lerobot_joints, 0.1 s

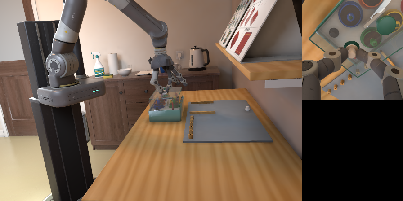R joints -26 21 21 114 -24 53 -37, 405 337 156, 1 1 -100, 24 97 2, 11, tips 0 -20 176, 30 116 164, 0 15 178, -30 116 164. Torso joints 702. Base. Camera 1184 -564 422, -67 69 -26, 73 68 -9
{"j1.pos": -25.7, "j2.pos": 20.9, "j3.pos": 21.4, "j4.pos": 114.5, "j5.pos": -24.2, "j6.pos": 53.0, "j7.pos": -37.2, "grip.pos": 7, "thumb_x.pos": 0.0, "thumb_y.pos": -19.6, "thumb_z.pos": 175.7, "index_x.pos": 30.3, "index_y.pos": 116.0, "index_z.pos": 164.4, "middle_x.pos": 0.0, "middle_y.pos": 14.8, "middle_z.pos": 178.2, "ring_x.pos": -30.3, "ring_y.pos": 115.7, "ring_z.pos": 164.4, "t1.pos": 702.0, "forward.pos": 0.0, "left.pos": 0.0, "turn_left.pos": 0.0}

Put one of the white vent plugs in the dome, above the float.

{"j1.pos": -25.3, "j2.pos": 20.8, "j3.pos": 21.6, "j4.pos": 114.9, "j5.pos": -23.7, "j6.pos": 52.1, "j7.pos": -37.3, "grip.pos": 0, "thumb_x.pos": 0.0, "thumb_y.pos": -17.5, "thumb_z.pos": 174.9, "index_x.pos": 30.3, "index_y.pos": 119.7, "index_z.pos": 161.2, "middle_x.pos": 0.0, "middle_y.pos": 10.8, "middle_z.pos": 177.1, "ring_x.pos": -30.3, "ring_y.pos": 116.1, "ring_z.pos": 163.9, "t1.pos": 702.0, "forward.pos": 0.0, "left.pos": 0.0, "turn_left.pos": 0.0}
